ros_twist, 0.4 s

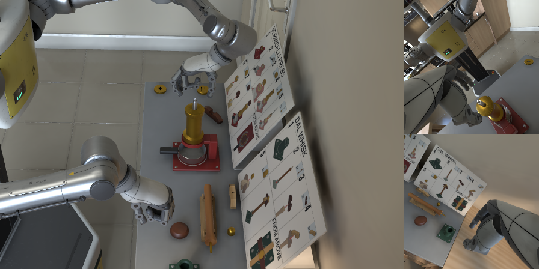R 602 -419 271, 0 0 -100, 99 16 0, 17, tips 15 28 134, 17 74 135, 6 47 80, -11 43 71. L 610 64 267, 0 0 -100, 100 6 0, 68, tips 12 -9 134, 25 -94 135, 6 -92 136, -11 -44 67. Camera 816 -1325 1397, -9 73 -68, 98 17 5

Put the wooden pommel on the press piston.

right_twist: {linear: {x: 0.001, y: 0.001, z: 0.000}, angular: {x: 0.00, y: 0.00, z: 0.00}}
right_gripper: {position: 0.016}
right_thumb: {thumb_x: 0.000, thumb_y: 0.000, thumb_z: 0.000}
right_index: {index_x: 0.000, index_y: 0.000, index_z: 0.000}
right_middle: {middle_x: 0.000, middle_y: 0.000, middle_z: 0.000}
right_ring: {ring_x: 0.000, ring_y: 0.000, ring_z: 0.000}
left_twist: {linear: {x: 0.002, y: 0.001, z: 0.010}, angular: {x: 0.00, y: 0.00, z: 0.00}}
left_gripper: {position: 0.068}
left_thumb: {thumb_x: 0.000, thumb_y: 0.000, thumb_z: 0.000}
left_index: {index_x: 0.003, index_y: 0.003, index_z: 0.000}
left_middle: {middle_x: 0.000, middle_y: 0.000, middle_z: 0.000}
left_ring: {ring_x: -0.002, ring_y: 0.000, ring_z: 0.005}
